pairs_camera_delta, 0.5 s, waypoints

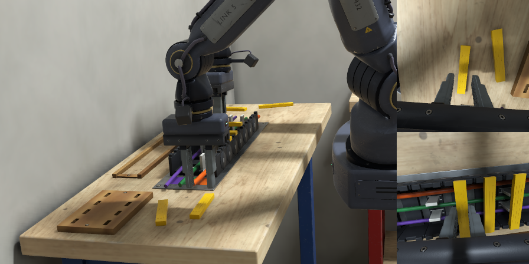R 53 -26 1495, 6 99 15, -31 16 -94, 17. L 4 89 1123, 8 96 25, -96 1 28, 29. Base. Camera 421, -8 -96 -25

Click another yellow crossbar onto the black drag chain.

R: position x=+0 y=+8 z=+4 rotation rx=+5.3 ry=-0.1 rz=-1.4 grip=-17 | L: position x=+0 y=+0 z=+0 rotation rx=+0.0 ry=-0.1 rz=+0.0 | base forward=+0 left=+0 turn_left=+0.0
